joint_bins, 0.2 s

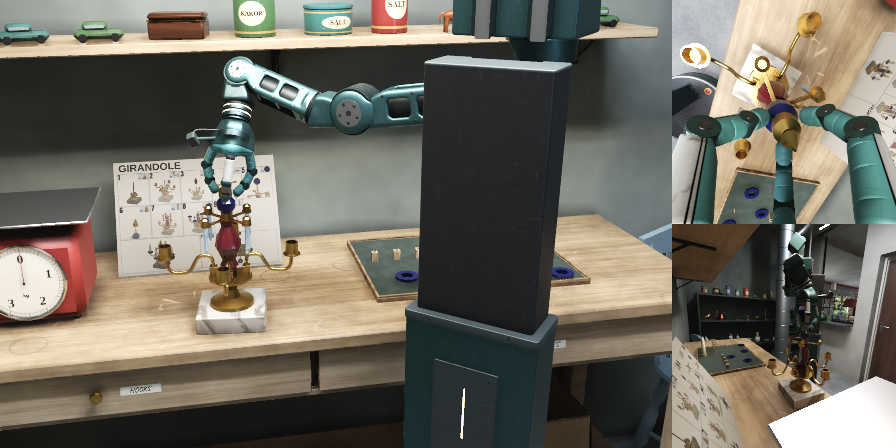R joints -98 73 36 37 -113 71, -67 599 302, -3 22 -98, 80 59 11, 35, tips 0 -25 151, 23 13 152, -22 13 151. Torso joints 775. Base. Camera -1200 -398 761, 79 51 -34, 53 -85 -1

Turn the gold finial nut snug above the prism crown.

128 129 127 128 128 128 64 128 128 128 127 127 128 129 128 128 128 128 128 128
